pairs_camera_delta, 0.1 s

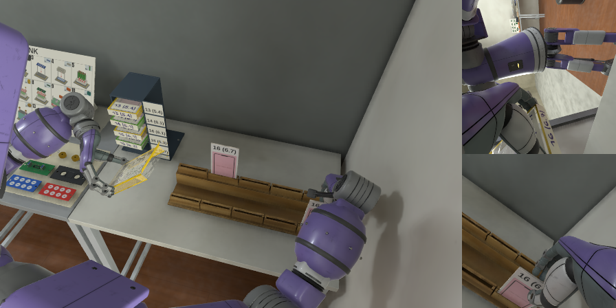R 251 135 851, -5 69 72, 24 -70 68, 23, tips 15 28 124, 23 66 125, 6 66 125, -10 40 66. L -297 64 844, 80 57 21, 29 -67 68, 90, tips 14 9 124, 21 -96 125, 4 -96 125, -13 -97 122. Base. Camera 857, 5 -69 -72

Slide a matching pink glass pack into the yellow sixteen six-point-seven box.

R: position x=-1 y=+4 z=+4 rotation rx=+0.2 ry=+0.4 rz=-0.3 grip=+1 thumb thumb_x=+0 thumb_y=+0 thumb_z=+0 ring ring_x=+0 ring_y=+0 ring_z=+0 | L: position x=+0 y=+0 z=+0 grip=-15 thumb thumb_x=-1 thumb_y=-42 thumb_z=+2 index index_x=+0 index_y=+28 index_z=-1 middle middle_x=+0 middle_y=+17 middle_z=-1 ring ring_x=+1 ring_y=+6 ring_z=+1 | base forward=+0 left=+0 turn_left=+0.0
